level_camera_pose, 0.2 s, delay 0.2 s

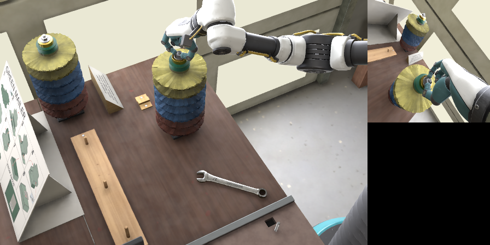R -13 922 904, 0 100 0, -81 0 59, 5, tips 18 33 106, 20 60 109, 7 45 64, -10 41 57, -22 41 52. Base. Camera 1242, 0 81 59, 100 0 0
R497730476500600500419500559005t500500500i500500500m500500500r500500500l500500500 B500500500

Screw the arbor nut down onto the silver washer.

R497731476500600500401500485015t499495500i499508499m500499507r500500502l500499502
